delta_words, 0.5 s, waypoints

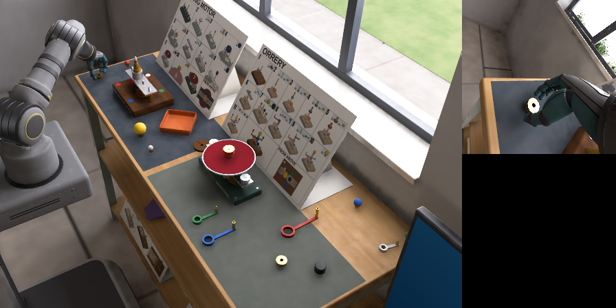R -484 1022 1594, 0 100 0, 38 0 93, 39, tips 13 13 105, 20 65 105, 6 66 105. Base. Camera 1043, 0 66 75, 100 0 0

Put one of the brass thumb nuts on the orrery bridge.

R right 1 down 8 tipaway 0 close 20t500511500i500490500m500490500 B500500500
